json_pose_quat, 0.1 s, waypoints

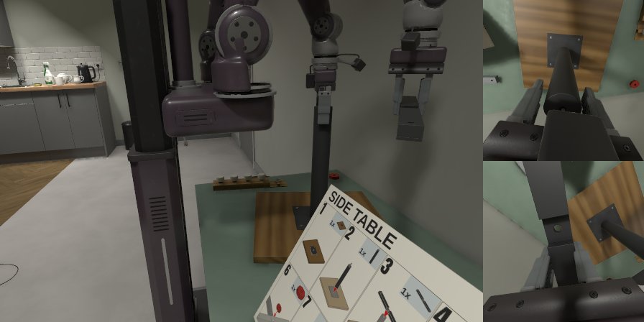R 405 -247 369, -2 0 -100, -78 62 2, 34. L 299 -61 328, 0 0 -100, 36 93 0, 64. Base. Camera -65 -804 478, 17 93 -32, 98 -19 -4
{"right": {"position": [0.405, -0.247, 0.369], "rotation": [0.006, 0.435, -0.900, -0.006], "gripper": 0.034}, "left": {"position": [0.299, -0.061, 0.328], "rotation": [0.002, 0.186, 0.983, 0.000], "gripper": 0.064}, "base": [0.000, 0.000, 0.000]}

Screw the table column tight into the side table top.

{"right": {"position": [0.405, -0.247, 0.370], "rotation": [0.003, 0.437, -0.899, -0.005], "gripper": 0.024}, "left": {"position": [0.300, -0.061, 0.353], "rotation": [0.005, 0.185, 0.983, -0.002]}}
